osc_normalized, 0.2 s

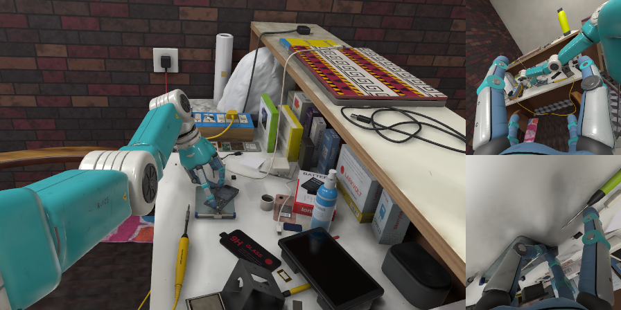R 591 -537 15, -8 -47 -88, -10 -88 47, 0, tips 0 -4 120, 79 0 121, 0 10 124, -77 0 121. L 338 61 326, 8 -99 -7, -95 -10 31, 126, tips 0 73 123, 73 0 123, 0 -73 123, -73 0 123. Camera -131 -443 528, 85 -16 -51, -14 -99 7

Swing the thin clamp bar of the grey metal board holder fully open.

[0.000, 0.004, -0.013, -0.094, 0.009, 0.007, 1.00, 0.000, -0.005, 0.007, 0.000, 0.000, 0.000, 0.000, -0.003, -0.009, 0.000, 0.000, 0.000, 0.000, 0.000, 0.000, 0.000, 0.000, 0.000, -1.00, 0.000, 0.000, 0.000, 0.000, 0.000, 0.000, 0.000, 0.000, 0.000, 0.000, 0.000, 0.000]
